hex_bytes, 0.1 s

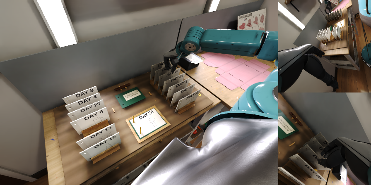R 168 413 547, 18 98 4, -51 6 86, 14, tips 15 32 125, 21 61 125, 4 62 125. L -448 334 -78, 0 100 0, -31 0 -95, 96, tips 15 12 123, 21 -106 124, 4 -106 125. Base. Head -42 48. Camera 1389, 0 74 67, 100 0 0

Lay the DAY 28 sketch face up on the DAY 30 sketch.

8037F98427F9803804DAE800800800800800800800800800800800800800800800000800800800800800800800800800800800800800800
